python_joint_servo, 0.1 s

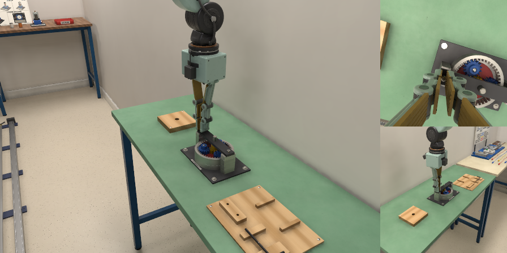R joints 11 43 98 -1 39 169, 826 -154 100, 0 -1 -100, 2 -100 1, 8. Torso joints 155. Base. Camera 256 -855 575, 52 71 -47, 80 -59 0
arm.servo_j([0.187, 0.755, 1.704, -0.016, 0.679, 2.946])
arm.gripper.move(0.008)
torso.move(0.155)
base.move(0.000, 0.000, 0.000)

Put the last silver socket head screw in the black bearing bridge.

arm.servo_j([0.185, 0.754, 1.706, -0.016, 0.677, 2.956])
arm.gripper.move(0.023)
